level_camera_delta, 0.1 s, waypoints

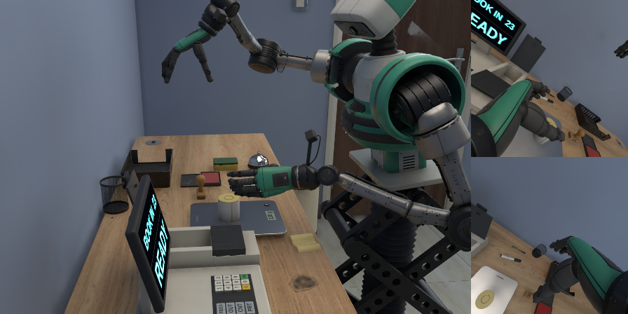R -130 205 1240, 0 100 0, -100 0 -9, 96, tips 15 -12 123, 21 106 124, 4 106 125, -13 107 122, -28 104 102. L 32 441 1124, -56 25 79, 82 2 57, 89, tips 15 6 125, 21 -99 126, 4 -99 126, -12 -100 121, -28 -98 105. Camera 626, 0 33 94, 100 0 0

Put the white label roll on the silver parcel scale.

done
